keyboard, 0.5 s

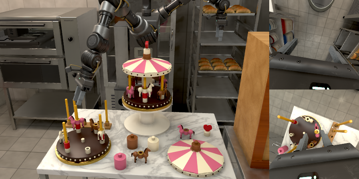R -281 545 1123, -37 91 -20, -47 0 88, 44. L 545 392 1722, 0 100 0, 13 0 99, 110. Base. Camera 755, -1 40 92, 100 2 0

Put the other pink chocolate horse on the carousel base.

R> d72 r7 s35 i3 q20 l4
